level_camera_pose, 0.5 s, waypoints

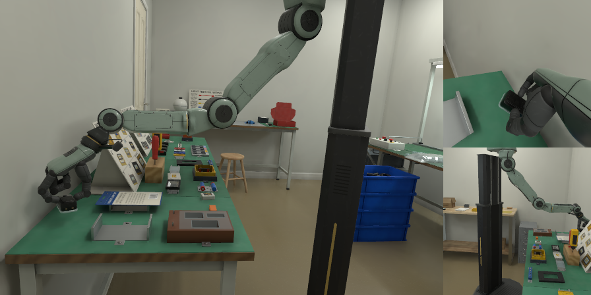R -419 340 807, -4 100 -2, -78 -4 -62, 21, tips 22 28 129, 23 82 131, 8 54 75, -14 52 68. Base. Camera 410, 1 19 98, 100 -6 0
R395585452496600498422496438021t500500500i500500500m500500500r500500500 B500500500

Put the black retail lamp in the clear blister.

R446583449499600496464496407005t501508497i501491497m500500501
